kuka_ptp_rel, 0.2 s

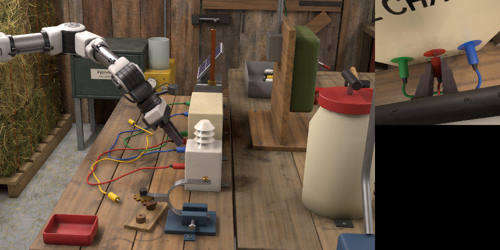R joints -44 92 98 102 -57 -63 -66, 876 -62 55, 60 -3 -80, -5 -100 0, 14. Torso joints 676. Camera 917 -1413 605, -1 94 -35, 100 2 1

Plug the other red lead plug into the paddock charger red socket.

PTP_REL {A1 0.04, A2 -0.02, A3 -0.03, A4 -0.18, A5 -0.05, A6 0.05, A7 0.15}
GRIP(0.3)
